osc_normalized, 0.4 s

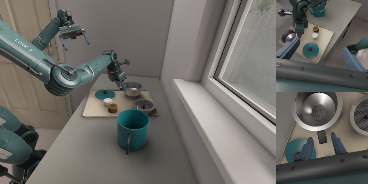R 593 -231 837, 42 -1 -91, -2 -100 0, 45. L 446 -10 1048, -6 -77 -64, -91 30 -27, 110. Base. Camera 102 -804 1200, 66 59 -46, 70 -71 9

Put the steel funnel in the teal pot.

[0.047, -0.002, -0.101, 0.000, 0.000, 0.000, 0.18, 0.000, 0.000, 0.000, 0.000, 0.000, 0.000, -1.00, 0.000, 0.000, 0.000]
